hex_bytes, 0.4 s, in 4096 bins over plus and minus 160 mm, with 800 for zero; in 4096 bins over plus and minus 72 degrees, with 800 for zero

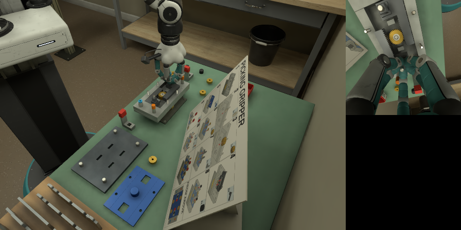R -18 539 683, -2 100 -1, 28 2 96, 6, tips 0 -11 146, 10 -3 145, 7 8 145, -7 9 146, -12 -4 147. Base. Camera 636, -1 73 68, 100 2 0

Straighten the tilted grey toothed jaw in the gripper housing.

82880985282179D7F8DD18008008008007F280D80080180D80080080080080C800800800800
